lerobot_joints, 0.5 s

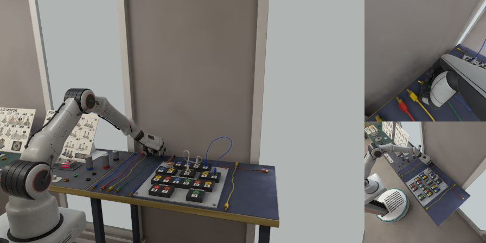R joints 1 49 77 132 -39 -55, 863 -108 852, 32 9 -94, 39 -92 5, 0, tips 24 51 154, 26 79 156, 9 62 101, -14 58 89, -31 57 81. Torso joints 500. Base. Camera -541 -717 1477, 92 28 -26, 29 -96 -2
{"j1.pos": 1.4, "j2.pos": 48.8, "j3.pos": 76.7, "j4.pos": 132.3, "j5.pos": -39.1, "j6.pos": -54.6, "grip.pos": 0, "thumb_x.pos": 24.1, "thumb_y.pos": 51.0, "thumb_z.pos": 153.9, "index_x.pos": 26.0, "index_y.pos": 78.6, "index_z.pos": 156.1, "middle_x.pos": 9.2, "middle_y.pos": 61.9, "middle_z.pos": 100.5, "ring_x.pos": -13.8, "ring_y.pos": 57.6, "ring_z.pos": 89.4, "little_x.pos": -30.6, "little_y.pos": 56.6, "little_z.pos": 80.8, "t1.pos": 499.9, "forward.pos": 0.0, "left.pos": 0.0, "turn_left.pos": 0.0}

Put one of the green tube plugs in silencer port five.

{"j1.pos": 1.3, "j2.pos": 38.4, "j3.pos": 85.1, "j4.pos": 139.3, "j5.pos": -49.7, "j6.pos": -64.1, "grip.pos": 0, "thumb_x.pos": 25.7, "thumb_y.pos": 59.7, "thumb_z.pos": 150.7, "index_x.pos": 27.5, "index_y.pos": 70.1, "index_z.pos": 152.8, "middle_x.pos": 9.3, "middle_y.pos": 62.0, "middle_z.pos": 97.1, "ring_x.pos": -14.3, "ring_y.pos": 58.7, "ring_z.pos": 86.2, "little_x.pos": -29.9, "little_y.pos": 56.6, "little_z.pos": 78.4, "t1.pos": 499.9, "forward.pos": 0.0, "left.pos": -0.2, "turn_left.pos": 0.0}
